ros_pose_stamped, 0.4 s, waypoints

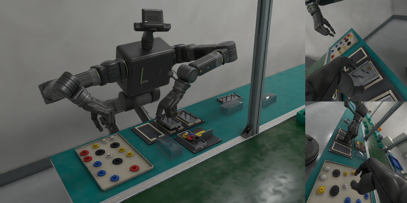R 503 -438 122, 1 0 -100, 37 93 0, 9, tips 15 30 124, 15 64 126, 6 44 74, -10 40 66, -22 39 59. L 471 -131 36, 0 0 -100, -1 100 0, 53, tips 15 -13 124, 23 -80 125, 6 -80 125, -10 -42 56, -22 -42 51. Base. Camera 1400 -755 661, -78 46 -43, 54 84 -7
right_pose: {position: {x: 0.5030, y: -0.4378, z: 0.1223}, orientation: {x: 0.188, y: 0.982, z: 0.000, w: 0.003}}
right_gripper: {position: 0.0088}
right_thumb: {thumb_x: 0.0148, thumb_y: 0.0300, thumb_z: 0.1242}
right_index: {index_x: 0.0152, index_y: 0.0639, index_z: 0.1258}
right_middle: {middle_x: 0.0061, middle_y: 0.0437, middle_z: 0.0745}
right_ring: {ring_x: -0.0098, ring_y: 0.0398, ring_z: 0.0660}
right_little: {little_x: -0.0217, little_y: 0.0392, little_z: 0.0594}
left_pose: {position: {x: 0.4705, y: -0.1311, z: 0.0364}, orientation: {x: -0.003, y: 1.000, z: 0.001, w: 0.002}}
left_gripper: {position: 0.0525}
left_thumb: {thumb_x: 0.0153, thumb_y: -0.0125, thumb_z: 0.1245}
left_index: {index_x: 0.0234, index_y: -0.0801, index_z: 0.1254}
left_middle: {middle_x: 0.0057, middle_y: -0.0801, middle_z: 0.1253}
left_ring: {ring_x: -0.0104, ring_y: -0.0421, ring_z: 0.0561}
left_little: {little_x: -0.0218, little_y: -0.0417, little_z: 0.0513}
base: {forward: 0.0000, left: 0.0000, turn_left: 0.000}

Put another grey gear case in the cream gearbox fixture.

right_pose: {position: {x: 0.5030, y: -0.4375, z: 0.1224}, orientation: {x: 0.188, y: 0.982, z: 0.002, w: 0.000}}
right_gripper: {position: 0.0093}
right_thumb: {thumb_x: 0.0149, thumb_y: 0.0296, thumb_z: 0.1238}
right_index: {index_x: 0.0153, index_y: 0.0636, index_z: 0.1253}
right_ring: {ring_x: -0.0098, ring_y: 0.0400, ring_z: 0.0659}
right_little: {little_x: -0.0215, little_y: 0.0394, little_z: 0.0591}
left_pose: {position: {x: 0.4713, y: -0.1321, z: 0.0307}, orientation: {x: 0.006, y: 1.000, z: 0.002, w: -0.005}}
left_gripper: {position: 0.0384}
left_thumb: {thumb_x: 0.0153, thumb_y: -0.0355, thumb_z: 0.1205}
left_index: {index_x: 0.0227, index_y: -0.0681, index_z: 0.1242}
left_middle: {middle_x: 0.0062, middle_y: -0.0681, middle_z: 0.1231}
left_ring: {ring_x: -0.0106, ring_y: -0.0423, ring_z: 0.0558}
left_little: {little_x: -0.0211, little_y: -0.0408, little_z: 0.0521}
base: {forward: 0.0000, left: -0.0001, turn_left: 0.000}
